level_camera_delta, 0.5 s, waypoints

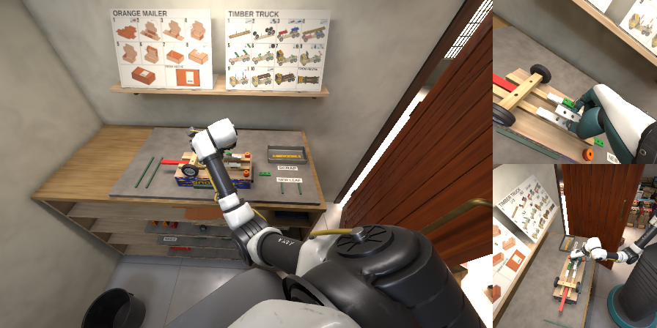R -101 502 543, -12 99 5, 5 -4 100, 6, tips 15 31 124, 15 61 125, 6 44 67, -10 41 60, -22 40 54. Base. Head -33 46. Camera 689, 0 72 69, 100 0 0

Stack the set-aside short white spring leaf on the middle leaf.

R501532501501500500494t500505498i501495499m500500500r500500500l500500500 B500500500 E503499
